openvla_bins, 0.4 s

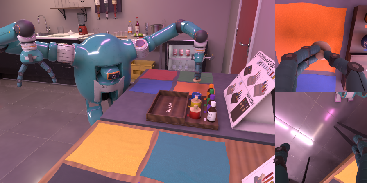R -463 -48 908, 2 92 38, 93 -16 33, 126, tips 0 -75 146, 12 74 147, -12 74 147. L 359 -90 1179, 3 92 39, -34 38 -86, 7, tips 0 13 144, 12 -10 146, -12 -14 146. Base. Camera 485, -2 -92 -38

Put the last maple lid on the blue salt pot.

128 128 128 128 128 128 255 128 128 128 128 128 128 128 128 128 90 145 85 127 139 132 0 128 128 128 128 128 128 128 128 128 128 128 128
